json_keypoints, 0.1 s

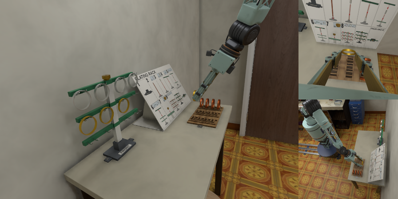R 843 -504 128, 53 1 -84, -1 -100 -2, 59. Camera 622 303 404, 53 -78 -33, -84 -53 -10
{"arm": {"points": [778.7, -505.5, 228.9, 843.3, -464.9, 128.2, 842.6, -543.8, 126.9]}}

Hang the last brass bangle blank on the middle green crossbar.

{"arm": {"points": [804.5, -460.5, 249.4, 868.1, -417.9, 150.7, 868.2, -486.9, 145.2]}}
